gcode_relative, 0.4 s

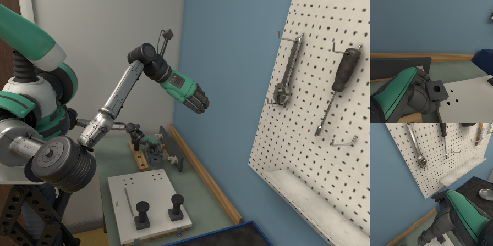R 536 -109 575, 34 66 -67, 82 -56 -13, 96, tips 15 -12 123, 21 106 124, 4 106 125, -13 107 122, -28 104 102. L 461 279 58, 19 -70 -69, -97 -26 0, 31, tips 15 -15 124, 15 -78 125, 7 -45 63, -10 -42 56, -22 -41 51. Base. Camera 384 -870 852, 17 88 -44, 98 -13 11

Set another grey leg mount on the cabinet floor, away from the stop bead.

T2 G91 G1 X5.5 Y-11.1 Z-9.6 A0.0 B0.0 C0.0 S16.2
